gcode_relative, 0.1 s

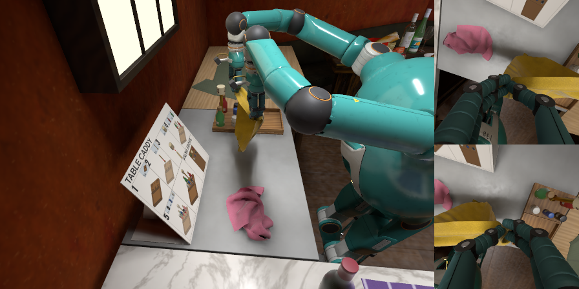R 531 -202 283, -1 1 -100, 32 -95 -1, 0, tips 0 -10 144, 12 1 146, -12 3 146. L 462 -7 283, -2 0 -100, 33 -94 0, 0, tips 0 7 145, 12 -2 145, -12 -3 146. Base. Camera 485 719 711, 11 -78 -61, -99 -11 -4

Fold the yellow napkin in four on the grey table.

T1 G91 G1 X-4.5 Y-5.0 Z6.8 A0.1 B-0.1 C-3.9 S0.0
T2 G91 G1 X9.3 Y0.0 Z7.4 A-0.2 B-0.1 C-4.1 S0.0
